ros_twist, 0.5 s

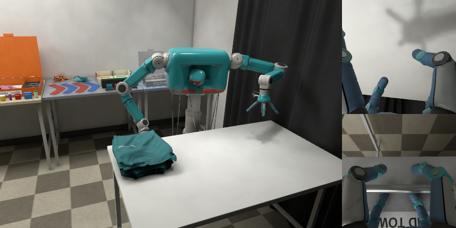R 250 -369 678, 63 14 -76, 37 81 46, 55, tips 0 -35 123, 34 0 123, 0 34 123, -34 0 123. L 363 371 1003, 13 2 -99, -91 39 -11, 60, tips 0 37 123, 96 0 109, 0 -37 123, -90 0 114. Base. Camera 1773 -472 1615, -91 15 -39, 15 99 3

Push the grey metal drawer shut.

right_twist: {linear: {x: -0.008, y: -0.002, z: 0.010}, angular: {x: 0.00, y: 0.00, z: 0.00}}
right_gripper: {position: 0.055}
right_thumb: {thumb_x: 0.000, thumb_y: 0.000, thumb_z: 0.000}
right_index: {index_x: 0.000, index_y: 0.000, index_z: 0.000}
right_middle: {middle_x: 0.000, middle_y: 0.000, middle_z: 0.000}
right_ring: {ring_x: 0.000, ring_y: 0.000, ring_z: 0.000}
left_twist: {linear: {x: 0.000, y: 0.000, z: 0.000}, angular: {x: 0.00, y: 0.00, z: 0.00}}
left_gripper: {position: 0.060}
left_thumb: {thumb_x: 0.000, thumb_y: 0.000, thumb_z: 0.000}
left_index: {index_x: 0.000, index_y: 0.000, index_z: 0.000}
left_middle: {middle_x: 0.000, middle_y: 0.000, middle_z: 0.000}
left_ring: {ring_x: 0.000, ring_y: 0.000, ring_z: 0.000}
cmd_vel: {linear: {x: 0.000, y: 0.000}, angular: {z: 0.000}}
